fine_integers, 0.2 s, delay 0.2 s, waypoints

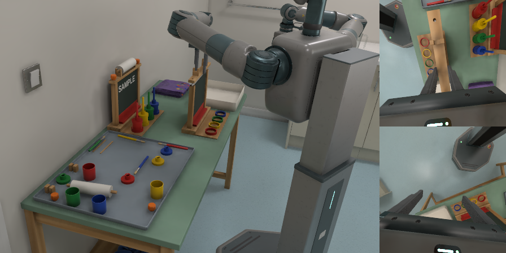R 423 -385 1109, 1 0 -100, 0 100 0, 128. L 677 -62 1054, 0 0 -100, 84 54 0, 31. Base. Camera -665 1206 1671, 66 -60 -46, -65 -76 6
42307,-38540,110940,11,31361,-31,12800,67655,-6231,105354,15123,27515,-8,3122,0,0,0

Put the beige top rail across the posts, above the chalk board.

42323,-38485,110952,12,31426,-3,12800,67633,-6183,104810,14990,27595,116,2121,12,-14,0
